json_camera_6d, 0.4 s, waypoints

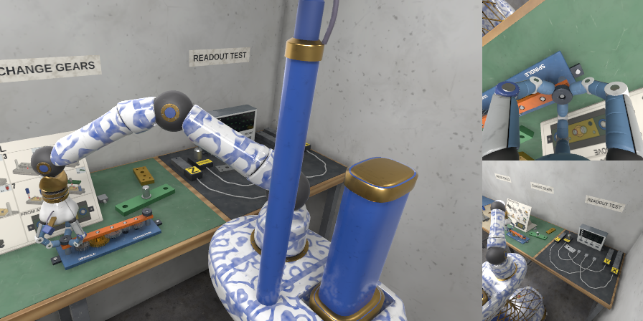R -480 225 923, -7 89 46, -94 -21 26, 25, tips 0 -22 132, 17 10 133, -18 10 133. Base. Camera 704, 7 -89 -45
{"arm": {"position": [-0.480, 0.225, 0.923], "rotation": [-0.322, 0.412, -0.853, -0.944, -0.209, 0.256], "gripper": 0.025, "thumb": [0.000, -0.022, 0.132], "index": [0.017, 0.010, 0.133], "middle": [-0.018, 0.010, 0.133]}, "base": [0.000, 0.000, 0.000]}

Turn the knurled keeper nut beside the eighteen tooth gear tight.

{"arm": {"position": [-0.485, 0.221, 0.931], "rotation": [-0.870, 0.169, -0.464, -0.489, -0.427, 0.761], "gripper": 0.007, "thumb": [0.000, -0.002, 0.118], "index": [-0.009, -0.005, 0.109], "middle": [0.008, -0.005, 0.110]}, "base": [0.000, 0.000, 0.001]}
